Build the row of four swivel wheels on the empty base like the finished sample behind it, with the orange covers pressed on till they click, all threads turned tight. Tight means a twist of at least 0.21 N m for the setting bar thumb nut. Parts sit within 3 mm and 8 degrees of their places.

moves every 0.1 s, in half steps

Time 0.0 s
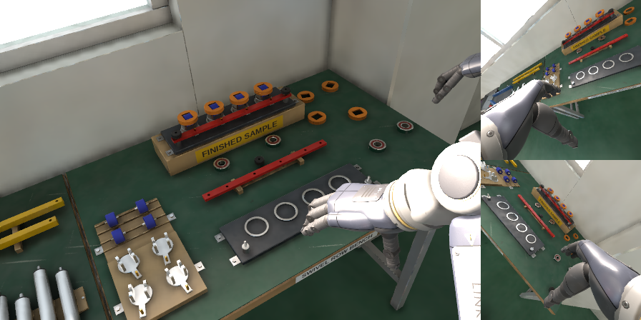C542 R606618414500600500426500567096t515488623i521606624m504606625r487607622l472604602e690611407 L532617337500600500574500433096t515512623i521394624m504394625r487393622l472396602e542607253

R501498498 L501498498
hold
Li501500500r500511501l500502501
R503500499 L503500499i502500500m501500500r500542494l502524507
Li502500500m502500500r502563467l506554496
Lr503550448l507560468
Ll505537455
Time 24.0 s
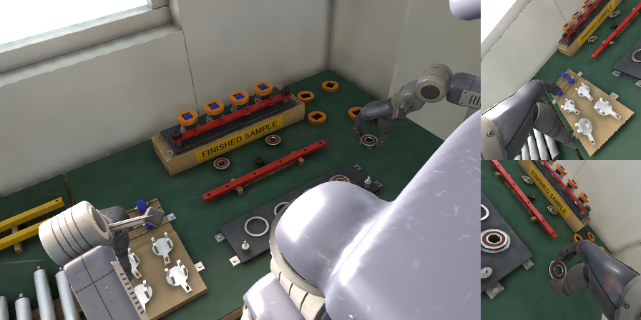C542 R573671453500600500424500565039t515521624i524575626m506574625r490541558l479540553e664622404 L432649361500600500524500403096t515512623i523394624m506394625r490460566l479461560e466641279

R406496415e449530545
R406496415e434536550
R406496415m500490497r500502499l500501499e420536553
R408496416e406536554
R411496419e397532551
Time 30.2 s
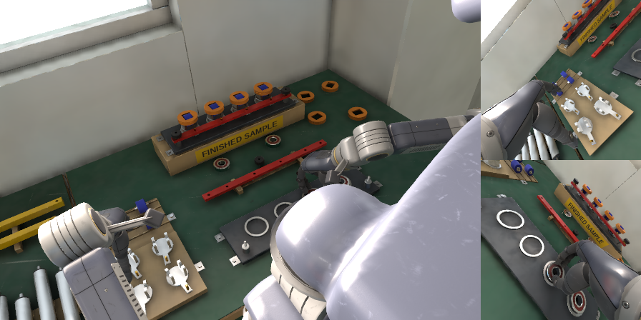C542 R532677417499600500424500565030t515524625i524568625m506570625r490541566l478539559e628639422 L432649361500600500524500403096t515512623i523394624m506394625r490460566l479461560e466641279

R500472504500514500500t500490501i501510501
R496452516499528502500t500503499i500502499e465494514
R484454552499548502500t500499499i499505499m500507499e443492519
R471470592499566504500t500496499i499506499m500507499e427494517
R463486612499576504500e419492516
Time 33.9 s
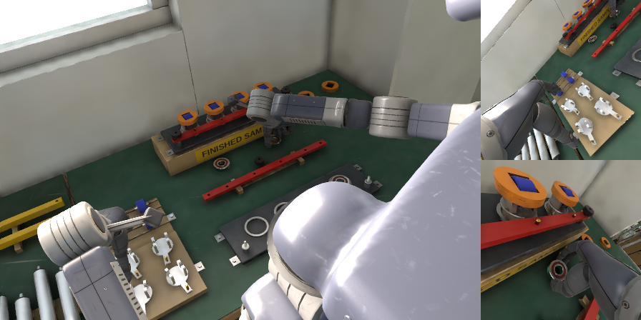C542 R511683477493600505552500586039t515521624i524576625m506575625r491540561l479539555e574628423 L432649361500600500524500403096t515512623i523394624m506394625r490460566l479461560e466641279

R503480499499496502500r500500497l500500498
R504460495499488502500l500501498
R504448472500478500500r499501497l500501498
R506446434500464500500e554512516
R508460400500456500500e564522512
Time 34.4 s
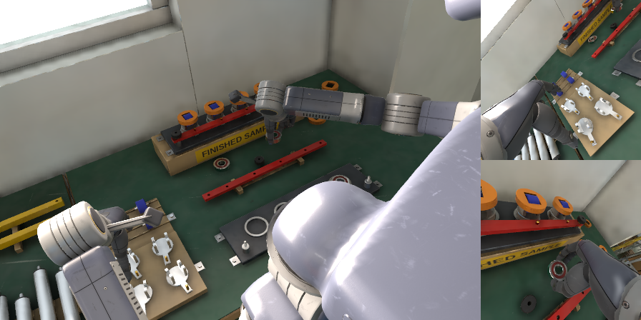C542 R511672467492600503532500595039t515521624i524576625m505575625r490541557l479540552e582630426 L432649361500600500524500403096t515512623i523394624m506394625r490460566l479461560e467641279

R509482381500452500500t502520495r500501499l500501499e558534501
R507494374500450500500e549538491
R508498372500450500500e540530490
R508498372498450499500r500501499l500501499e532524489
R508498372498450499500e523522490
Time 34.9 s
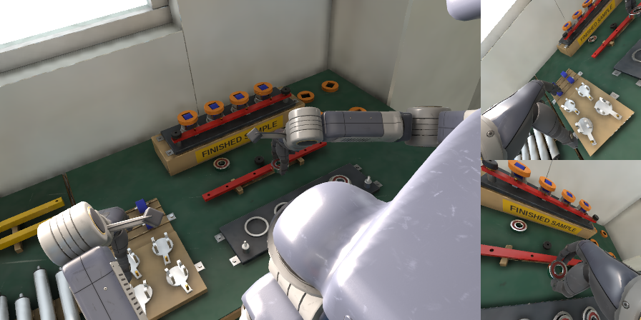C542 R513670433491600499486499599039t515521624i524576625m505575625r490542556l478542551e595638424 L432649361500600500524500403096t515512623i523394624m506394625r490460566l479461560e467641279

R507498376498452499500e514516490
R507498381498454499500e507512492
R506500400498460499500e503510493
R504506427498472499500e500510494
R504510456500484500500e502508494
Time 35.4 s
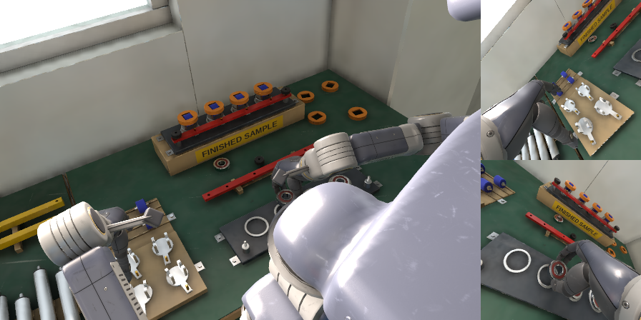C542 R514671408492600496454500589039t515521624i524576625m505575625r490543556l478542551e597642422 L432649361500600500524500403096t515512623i523394624m506394625r490460566l479461560e466641279

R503514482e505506498
R503512497
R502506501497500501500
hold
R502500501500500500500
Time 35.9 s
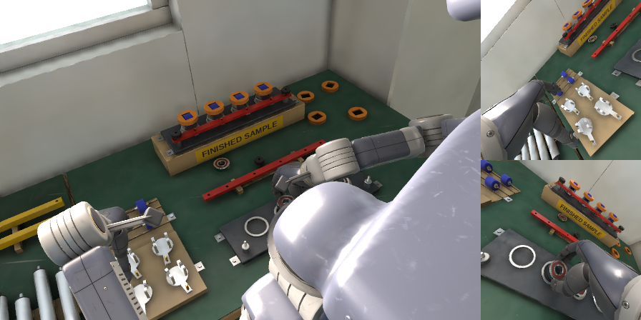C542 R514673406492600495452500588039t515521624i524576625m505575625r490543556l478542551e598643421 L432649361500600500524500403096t515512623i523394624m506394625r490460566l479461560e466641279

hold
hold
R503498499
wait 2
R502504501
R502510501503500499500
R502516501
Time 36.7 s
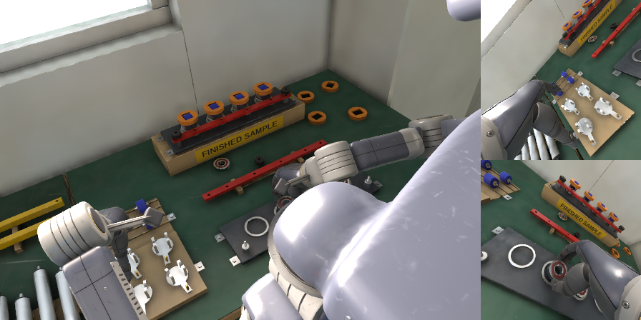C542 R514675406493600497452500588039t515521624i524576625m505575625r490543556l478542551e598643421 L432649361500600500524500403096t515512623i523394624m506394625r490460566l479461560e466641279

R501520498
R503518499
R502512501
R502506501
R504502500i498488497m501490497
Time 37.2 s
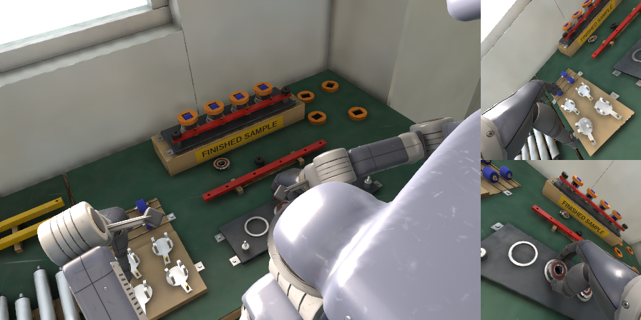C542 R514679406493600497452499588039t515521624i524576625m505575625r490543556l478542551e599644420 L432649361500600500524500403096t515512623i523394624m506394625r490460566l479461560e466641279

hold
R503500499
hold
hold
R503500499t501511498i499494499m500496499
Rt500501500i500500501m500499500
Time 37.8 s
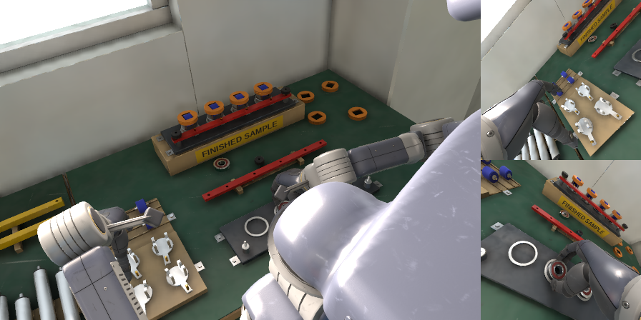C542 R514679406493600497452499588040t515520624i524575625m506575624r490543556l478542551e599644420 L432649361500600500524500403096t515512623i523394624m506394625r490460566l479461560e466641279

Rt500499500i500502500m500502500
R503498499t500498500i500503500m500503500
R503484499t500497500i500503499m500504500
R503470499t500504500i499498500m500499501r500498510l501497509
R500476500503500493500t501513498i499493499m500494499r500498508l501497507e474480512
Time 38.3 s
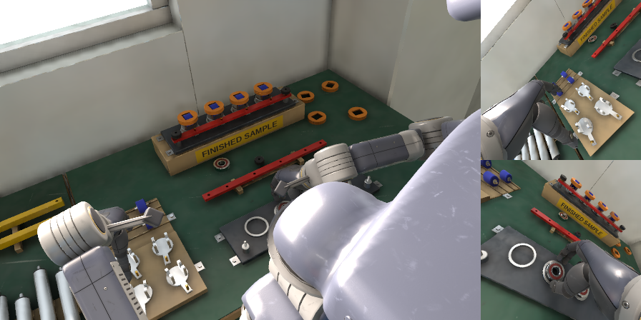C542 R514675406494600497452500588042t515520624i524577625m506577625r490541561l479540555e599644420 L432649361500600500524500403096t515512623i523394624m506394625r490460566l479461560e466641279

R498490499508500486500t502521496i499489499m500490498r500500503l501499503
R498498499506500490500t500503500i500496500m500496500r500500503l500500502
Ri501498501m500498502
Ri501498501m500498501
Rt500499500i500500501m500499500
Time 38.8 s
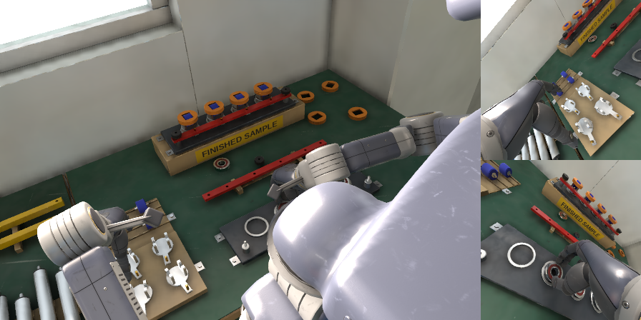C542 R514675406500600500452500588028t515526624i524569625m506569625r490540566l479539559e593641422 L432649361500600500524500403096t515512623i523394624m506394625r490460566l479461560e467641279

Rt501510498i499496499m500496498r500500498l500500499
Rt500502500i499498500m500499500r500499500l501500500
R502508501t500508498i499494499m500495499r500500498l500500499
R502518501t499494501i501500500m500501501r500500501l500500501
R503522499
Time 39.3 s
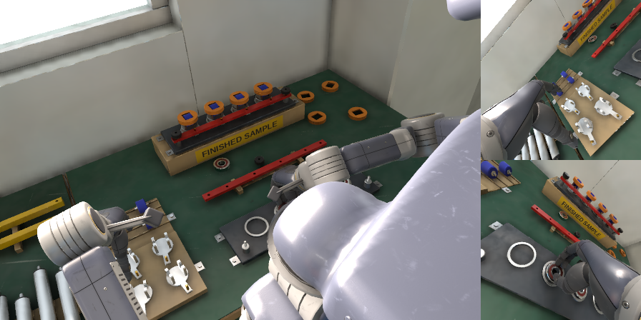C542 R514677407499600500452499588017t515533622i523565625m506566624r490540565l478539559e594642421 L432649361500600500524500403096t515512623i523394624m506394625r490460566l479461560e467641279

R503524497t499492502i501503501
R503530497t500491502i500504501
R503536497t500490502m501504502
R505536498t500489503i501506502
Rt500488503m501504502
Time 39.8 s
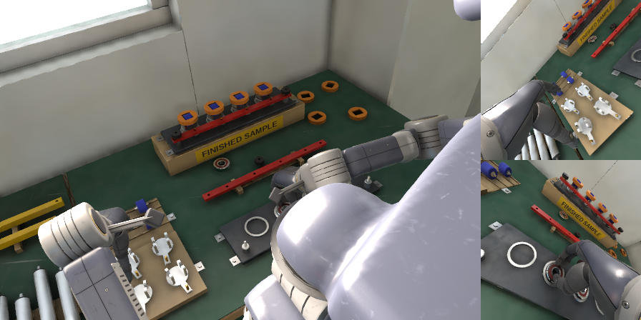C542 R513677407498600501452498588018t515532622i523564624m506566624r490540566l478539559e595642421 L432649360500600500524500403096t515512623i523394624m506394625r490460566l479461560e467641279

Rt500487503i501507502
Rt500486504i501508502m500504503
Rt500484504m500505503
Rt500483504i501509502
R504534495t500478503i501512502m500509503 L502500507t500496501i500507501m500504500
R504516495t500476502i500502499m500511502 L511504528501490498500t500488501i500515501m500512500
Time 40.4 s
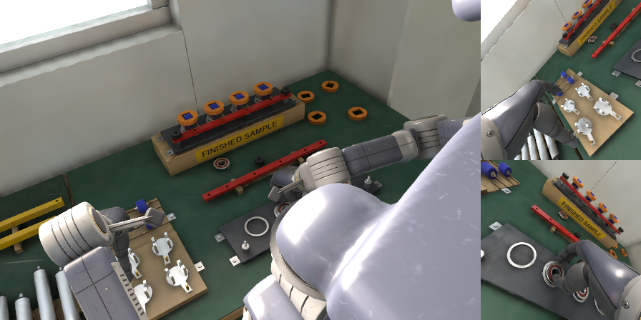C542 R513677407498600500452499588025t515531624i524575627m506567625r490540566l478539559e595642421 L433649361500600500525500403096t515510624i523400625m506396625r490460566l479461560e466641280

R506494496t501475502i499498499m500512502e493492506 L522510554501478498500i501514501m500512500
R508468497501498498500t500477501i499496499e491484512 L539516583499466497500t500487500i501511500m500512500
R515442506502496501500t500504499m500502500e498478516 L553518608501456498500t500488500i500504500m500512500
R545428522500494500500t500513499m500496499e534476524 L559518619503450499500t500494500i500504500m500510500
R578428543500492500500t500514499m500495499e576478525 L561520620503448499500t500494500i500504500m500505500
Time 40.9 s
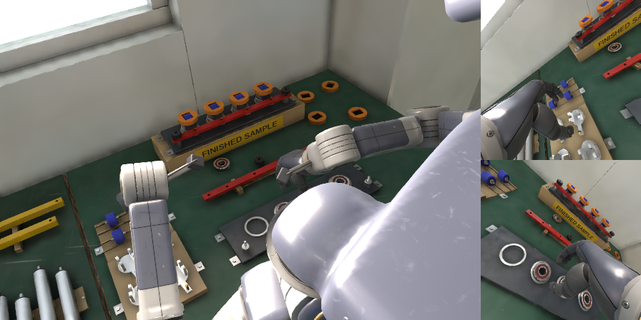C542 R520665410500600500449500586041t515517625i523572626m506574626r490540566l478539559e596638424 L444655388502600501559499419063t515492624i524414626m506416625r490460566l479461560e460643296

R604448559500492500500m500496499e616486515 L561522622503450497500i500504500m500502500
R616470566500492500500e645494496 L558524623503450497500t500485499i499506500m500507499r500500499l500500499
R620478567500492500500e657494475 L558524623504448500500t500499500i500501500m500501500r499500500
R620480567500492500500e657490453 L561522622504448500500r499500500
R620480567500490500500e650486433 L559522621504448500500r500500501
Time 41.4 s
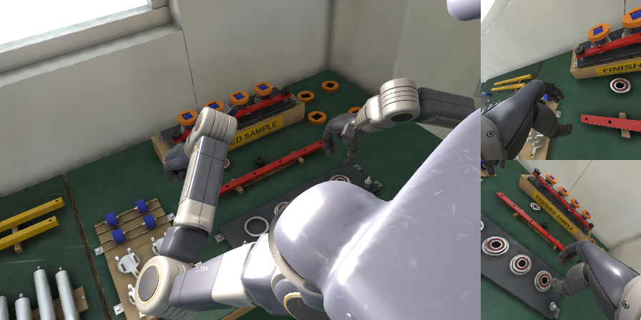C542 R551657429500600500442500581035t515522624i523572626m506572625r490540566l478539559e635636421 L459662422503600505590499456055t515488624i524417626m506418625r490460566l478461559e460640333

R618480567500490500500e634484419 L557522620504450500500l501500500
R612480564500492500500e608484415 L555522613504454500500
R608482560500494500500e585484419 L551520603504458500500
R609482561501494498500 L541520582504466500500
R614480565501492498500 L529520558504474500500r500500499
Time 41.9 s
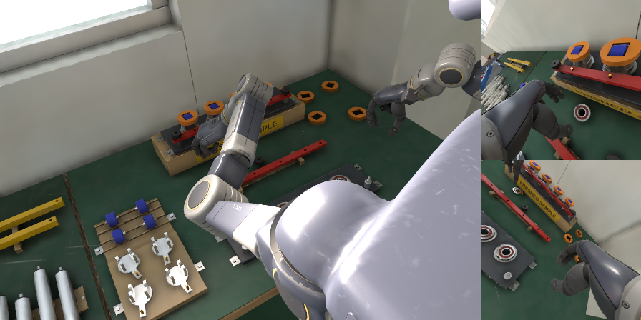C542 R581652447500600500436500577035t515522624i523572626m506572625r490540566l478539559e663631399 L472668450500600508600500494057t515489624i524417626m506417625r490460567l479461559e478629367

R614480565500490500500 L515516534503484499500
R609480561500490500500e528482461 L505510510
R590488550e520482476
R564498533503496499500
R534502517503496499500
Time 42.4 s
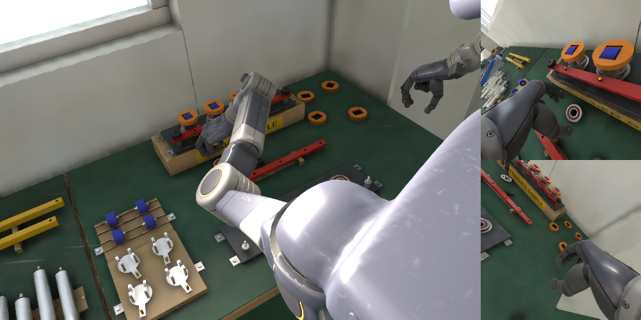C542 R606649461499600500431499572035t515522624i523572626m506572625r490540566l478539559e670628388 L473670453500600508600500498057t515489624i524417626m506417625r490460566l479461559e484626371

R511500504
hold
hold
hold
hold
R497500497
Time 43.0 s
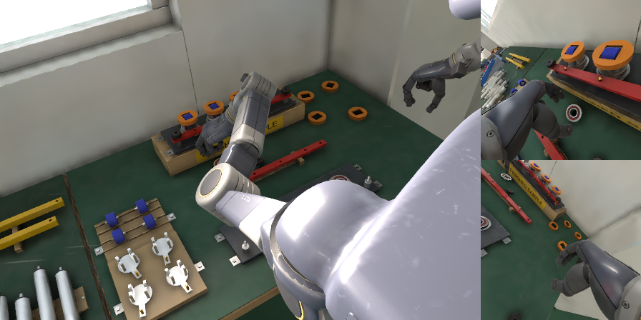C542 R606649461500600500431500572035t515522624i523572626m506572625r490540566l478539559e670628388 L473670453501600508600500498057t515489624i524417626m506417625r490460566l479461559e484627371

R495500496
hold
L497498497
hold
hold
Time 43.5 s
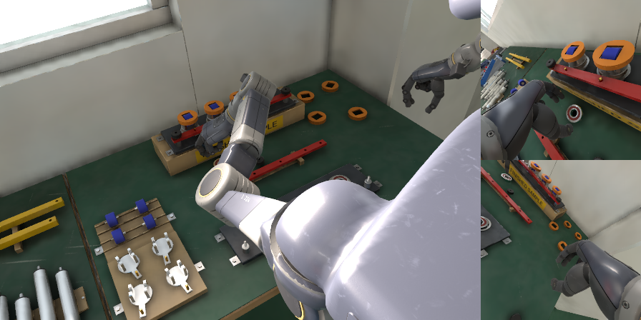C542 R606649461500600500431500572035t515522624i523572626m506572625r490540566l478539559e670628388 L473670453501600508600500498057t515489624i524417626m506417625r490460566l479461559e484627371

L499518502
L498538506501500503500
L496550505
L497552503
L498540499
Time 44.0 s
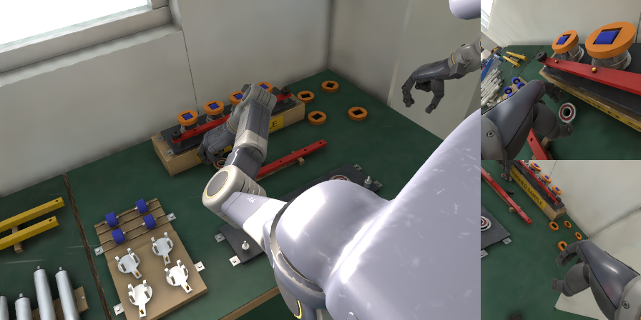C542 R606649461500600500431500572035t515522624i523572626m506572625r490540566l478539559e670628388 L472680455499600509600501498057t515489624i524417626m506417625r490460566l479461559e487629371

L499526497
hold
hold
L499498497
hold
Lt500495500i500504500m500504500
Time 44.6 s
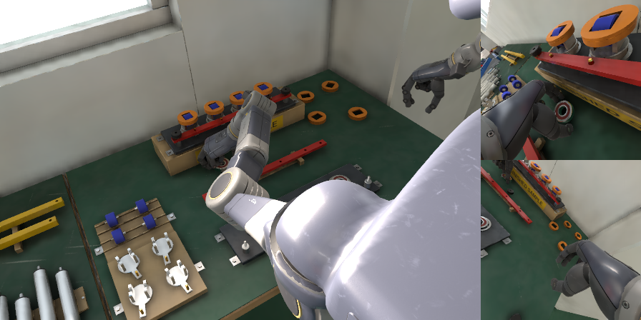C542 R606649461500600500431500572035t515522624i523572626m506572625r490540566l478539559e670628388 L472683455499600509600501498057t515489624i524417626m506418625r490460566l479461559e488630371

Lt500488500i500512500m500512500
L501498496t500497500i500505500m500505500
Lt500494499i500503499m500503499
Lt501487498i499504499m500504498r500500497l500500498
Lt501479496i499509499m500509498
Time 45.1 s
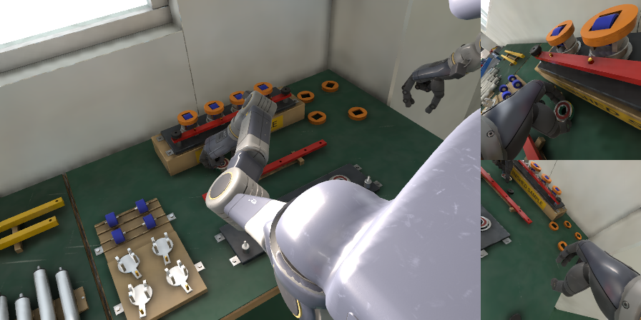C542 R606649461500600500431500572035t515522624i523572626m506572625r490540566l478539559e670628388 L472683455499600509600501498041t515480624i524424625m506425625r490460564l479461558e488630371

Li499509499m500509498r500500497l501500497
L499496497t501480495i499512498m500511497r500500497
L499488497501502498500t501479495m500512497r500500497l501499498
L500468494501506498500r500500497l500500498
L504450484500512500500r500500497l500500498
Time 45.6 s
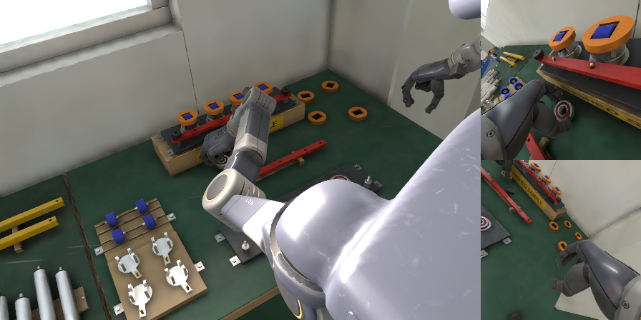C542 R606649461500600500431500572035t515522624i523572626m506572625r490540566l478539559e670628388 L473679454500600509600500495039t515480624i524425625m506426625r490460560l479460554e486630371

L512450457500520500500e452516462
L522462431500526500500t502479495m500511497r500499498l500499498e443532442
L529474413500528500500e450544429
L536484396500532500500e457552417
L541494381500536500500r499499499l500499499e464556405
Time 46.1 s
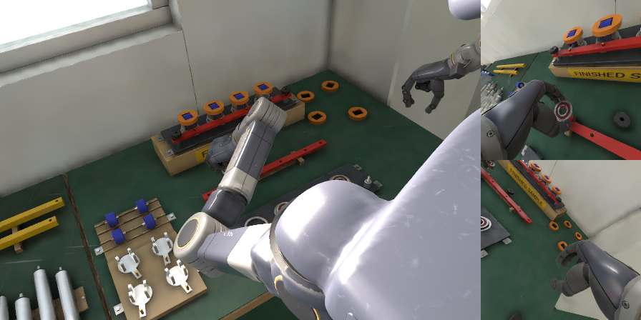C542 R606649461500600500431500572035t515522624i523572626m506572625r490540566l478539559e670628388 L480671433502600509595501469039t515480624i524425625m506426625r490460558l479460552e473639354

L546498374498538499500e474554396
L547496372498540499500e485548394
L546496374498538499500r500499499l500499499e489542393
L541500383498536499500e499536397
L532506410498528499500e502526415
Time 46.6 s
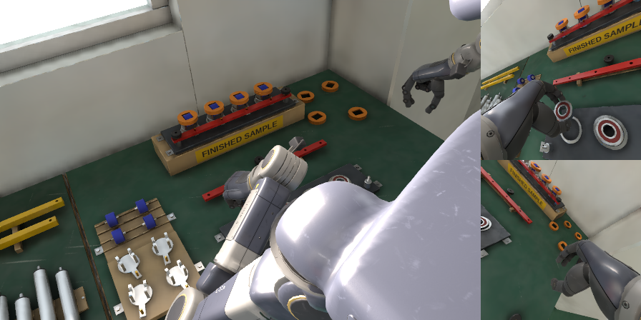C542 R606649461500600500431500572035t515522624i523572626m506572625r490540566l478539559e670628388 L493670401505600508579501438039t515480624i524425625m506426625r490458556l478458551e469652324

L523510440498518499500r500498499e506514440
L511514470
L502514490
L498510499
L498504499
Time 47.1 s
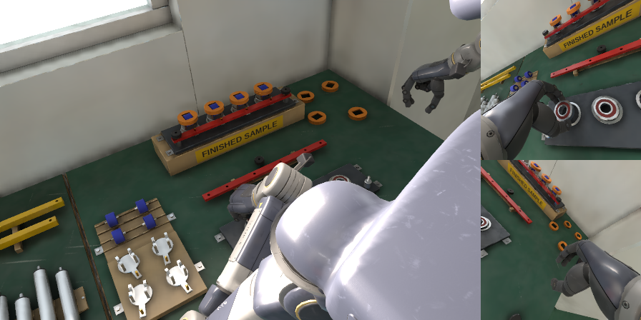C542 R606649461500600500431500572035t515522624i523572626m506572625r490540566l478539559e670628388 L495673396506600507575500434039t515480624i524425625m506426625r490457556l478458551e471655315

hold
hold
hold
L501506498
L503512499
L503518499
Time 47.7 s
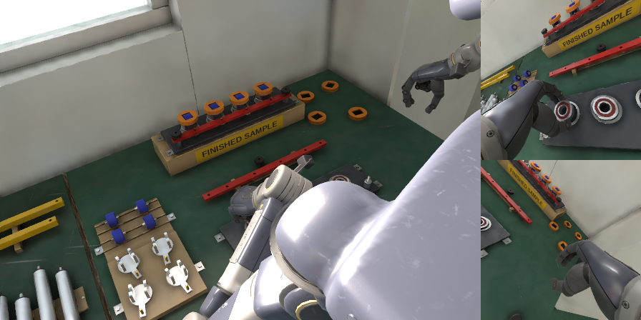C542 R606649461500600500431500572035t515522624i523572626m506572625r490540566l478539559e670628388 L495675396506600507575500434039t515480624i524425625m506426625r490457556l478458551e471655315

L501520496502502501500
L500518496
L499512497500500500500
L498506499
L499502497
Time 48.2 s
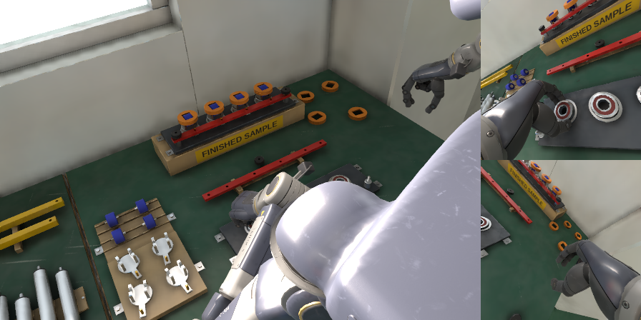C542 R606649461500600500431500572035t515522624i523572626m506572625r490540566l478539559e670628388 L495679396505600507575501434039t515480624i524426625m506426625r490457556l478458551e472656312

hold
L501502498
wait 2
Lt500489498i499506499m500505499
Lt499500500i500501500m500501500
L499502497t500501500i500498500m500499500
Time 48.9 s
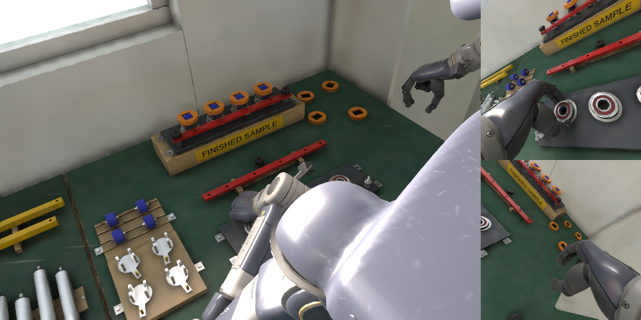C542 R606649461500600500431500572035t515522624i523572626m506572625r490540566l478539559e670628388 L495679396505600507575501434041t515482624i524425625m506426625r490457556l478458551e472656312

L499500497t500502500i500497500m500497500
L500486496t500503500i500496500m500495500
L501472498499500502500t500499500i500505500m500499501r500503511l501503509
L500478500493500506500t500499500i500505500m500499501
L502492501486498510500t500499500i500505500r500502508
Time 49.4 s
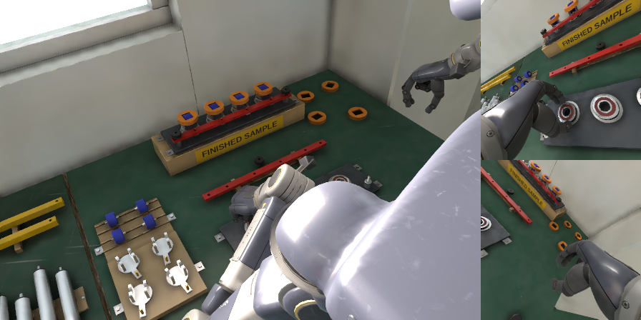C542 R606649461500600500431500572035t515522624i523572626m506572625r490540566l478539559e670628388 L495675396503600505575501434043t515483624i524426626m506423625r490460564l479461558e471655316

L502498501489500506500i500505500e493490536
Lt500495499i500502499m500503499
Lt501486498i499505499m500507498r500500497l500500498
L500500496t500496500i500502500m500505500r499500500l500501500
Lt500498501m500504501r500500501l500500501
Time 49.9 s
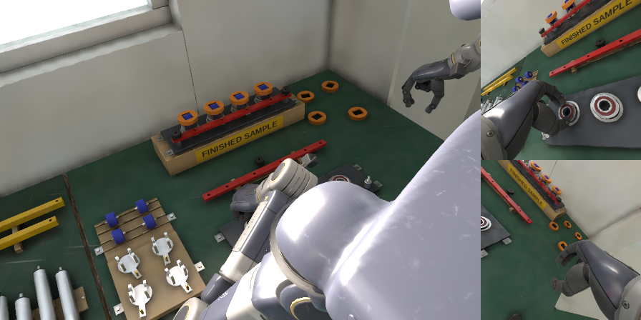C542 R606649461500600500431500572035t515522624i523572626m506572625r490540566l478539559e670628388 L495675396500600500575500434030t516475624i524432625m506428625r490460565l479461559e471654320

L499502497t499501501m500503501
L499508497m500501500
L501516498t500490498i499505499m500505498r500500498l500500498
L501522498t501482495i499509498m500508497r500500497l501500497
L501526496t502483495i499510498r500500497
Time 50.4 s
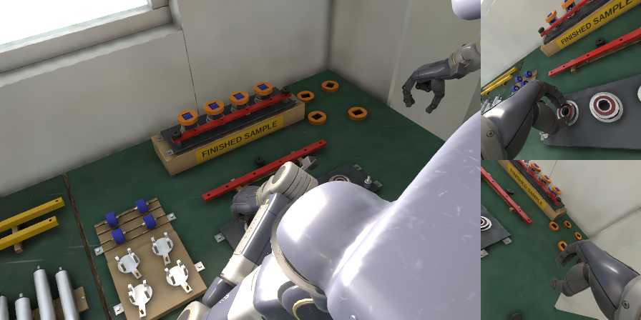C542 R606649461500600500431499572035t515522624i523572626m506572625r490540566l478539559e670628388 L495677396500600501575501434024t514472624i524431626m506436623r490460564l479461558e471654319

L499534497t502490497i499508498m500502500r500500497l501499497
L499540497t501494499i499507499m500497502r500500497
L499536497t502493499i499508499r500500497l500500498
Lt502491499m500498501r500499498l500500498
L499536497494500500500t502490498m500499500l500499498
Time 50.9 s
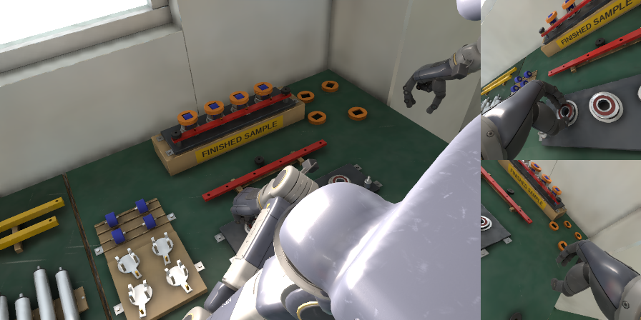C542 R606649461500600500431499572035t515522624i523572626m506572625r490540566l478539559e670628388 L495678396500600503575502434024t514473623i524431625m506436623r490459560l479460554e472655317

Lt502489497i499509498r500499499
Lt502487497m500501500r500499498l500499499
Lt502486497i499510498l500499499
L499532497
L499514497t502490499i499507499m500499501r500500501l501500501
L499492497494504498500t501499500i499502499m500495501r500500502l500500503e493492512
